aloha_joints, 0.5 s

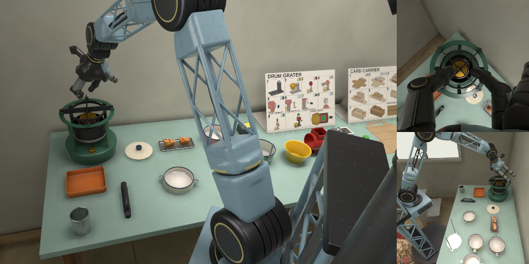R joints 34 29 2 93 11 31 60, 782 -403 1078, 43 -13 -89, -19 -98 6, 33, tips 0 -29 176, 30 125 157, 0 27 178, -30 125 157. Torso joints 485. Base. Camera 100 451 1695, 20 -77 -60, -94 -32 10
[0.588, 0.505, 0.041, 1.631, 0.191, 0.550, 1.049, 0.22, 0.000, -0.029, 0.176, 0.030, 0.125, 0.157, 0.000, 0.027, 0.178, -0.030, 0.125, 0.157, 0.485, 0.000, 0.000, 0.000]

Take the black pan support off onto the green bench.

[0.575, 0.527, 0.032, 1.637, 0.186, 0.523, 1.057, 0.21, 0.000, -0.029, 0.176, 0.030, 0.125, 0.157, 0.000, 0.027, 0.178, -0.030, 0.125, 0.157, 0.485, 0.000, 0.000, 0.000]
